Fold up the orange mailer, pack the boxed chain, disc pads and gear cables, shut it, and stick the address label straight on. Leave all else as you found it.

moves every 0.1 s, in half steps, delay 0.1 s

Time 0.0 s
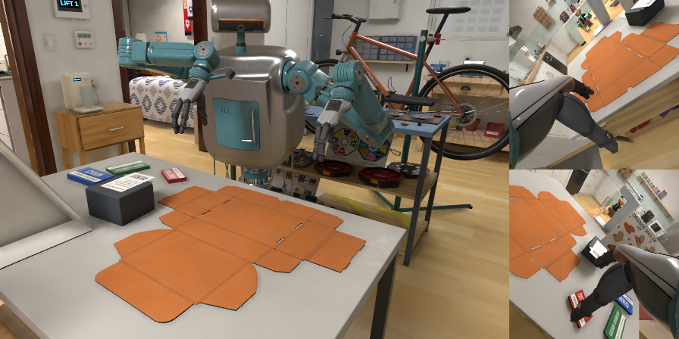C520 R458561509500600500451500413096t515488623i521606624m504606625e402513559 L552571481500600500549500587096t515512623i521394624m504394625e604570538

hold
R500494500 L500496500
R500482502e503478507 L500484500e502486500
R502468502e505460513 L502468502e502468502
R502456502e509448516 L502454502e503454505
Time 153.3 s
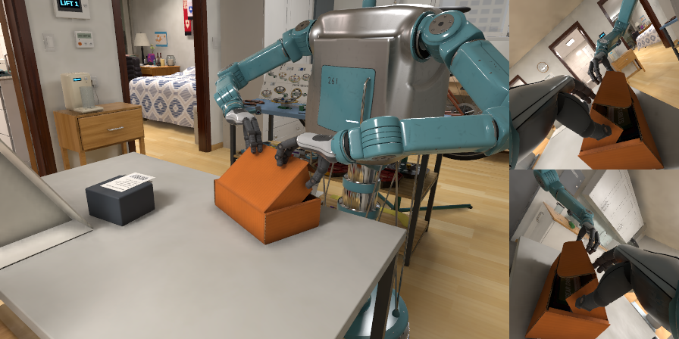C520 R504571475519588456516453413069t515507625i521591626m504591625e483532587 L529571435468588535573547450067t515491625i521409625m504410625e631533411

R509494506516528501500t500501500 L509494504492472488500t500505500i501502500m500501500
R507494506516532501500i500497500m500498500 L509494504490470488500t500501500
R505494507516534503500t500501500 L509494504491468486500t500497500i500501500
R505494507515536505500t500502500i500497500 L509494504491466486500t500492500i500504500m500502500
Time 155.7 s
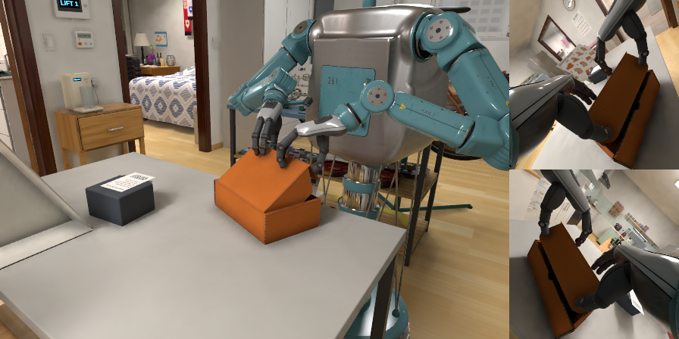C520 R512570472493595471466470411065t515507625i521586625m504586625e494551573 L530570444471595506595530495066t516494625i521412625m504413625e635547421

R494510501482468500500e482478556 L499512496507532518500t500498500i501500500m500501500
R494510501482470500500e482476549 L499512494507532518500t500493500i500503501m500502500
R494512501481470502500 L499510494507532518500
R494512501481470502500t499500499 L498512491505530517500t499493500i500504501m500502500
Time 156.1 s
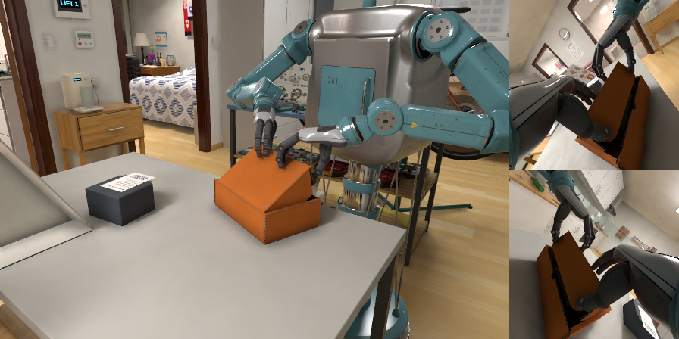C520 R511572472501591458487458410065t516507625i521587625m504586625e491546583 L530572444462590519587542475062t517490625i521412626m504415625e639539416

R494510501482468500500 L496512491505530517500t499496500i500504500m500502500
R494508501484474501500t499500500 L497510493505526515500t499498500i500503500
R496504499490486500500 Lt498500500i500502500
L498502500501504504500t498501500
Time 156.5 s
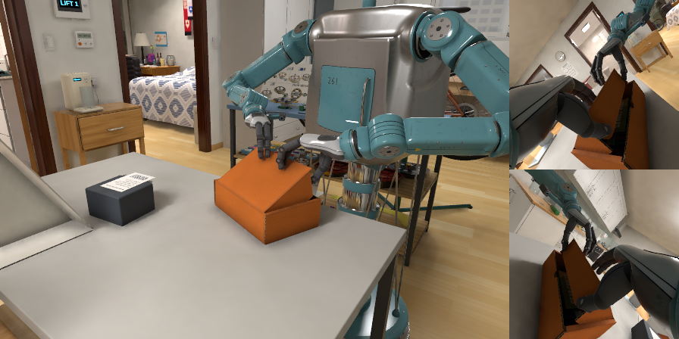C520 R510574471508585448503448415065t515507624i521587625m504586625e488541587 L529574443457586528578551464058t517488625i521414626m504417625e638539416

Lt498502500i500501500m500499500
hold
L500500500i501500500
R502506500500498500500 L502506502498504500500
R511520506497494504500 L509520506495510503500t498501500
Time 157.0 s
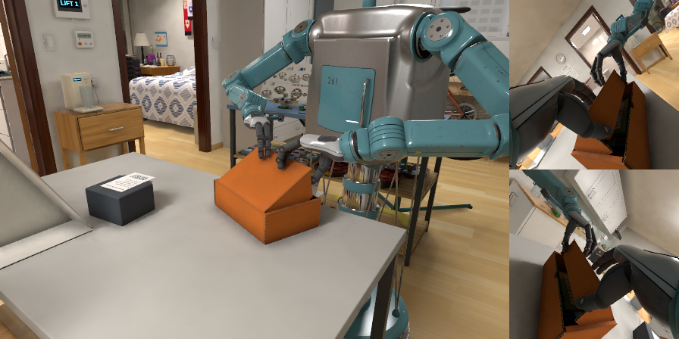C520 R510574471508585448503448415065t515507625i521587625m504586625e488541587 L529574443456585528577552463060t517490625i521413626m504416625e638539416

R517528508502492509500 L512528513491512502500
R518524504516494513500 L511526517482508490500
R516516499527500516500 L507518516475500481500
R515510499532510513500 L507510514476490477500
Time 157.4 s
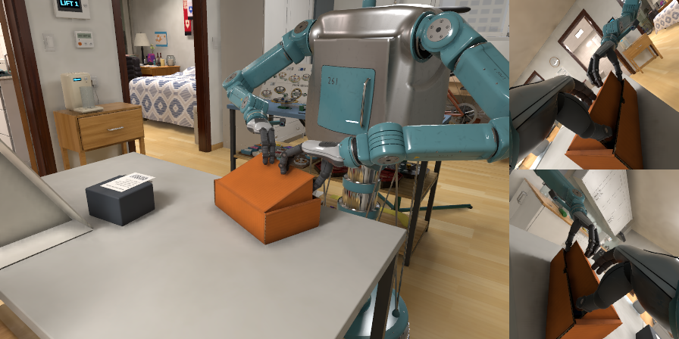C520 R513579473504589454510454412065t515507625i521587625m504586625e487541584 L531579445461589522577545454062t516491625i521413626m504416625e637538415

R514508501533516509500 L507510514479486475500e482486486
R512508500531516507500 L503510513479486473500t499501500i500501500m500498500
R511514498533510509500 L500514510479490473500t500502500
R509516496535504509500 L498516508477496473500m500498500
